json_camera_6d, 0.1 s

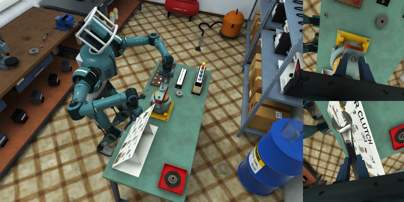R -112 104 1289, -4 65 76, 86 40 -30, 17. L 108 -151 1653, -5 65 76, 96 23 -14, 26. Base. Camera 2150, 4 -65 -76
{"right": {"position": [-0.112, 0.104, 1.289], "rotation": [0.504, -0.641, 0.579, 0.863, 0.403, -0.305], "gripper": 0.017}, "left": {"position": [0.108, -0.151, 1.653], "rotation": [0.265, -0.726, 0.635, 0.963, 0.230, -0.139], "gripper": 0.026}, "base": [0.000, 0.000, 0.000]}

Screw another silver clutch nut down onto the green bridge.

{"right": {"position": [-0.112, 0.104, 1.289], "rotation": [0.504, -0.641, 0.579, 0.863, 0.403, -0.305], "gripper": 0.000}, "left": {"position": [0.108, -0.151, 1.653], "rotation": [0.264, -0.726, 0.635, 0.964, 0.229, -0.138], "gripper": 0.000}, "base": [0.000, 0.000, 0.000]}
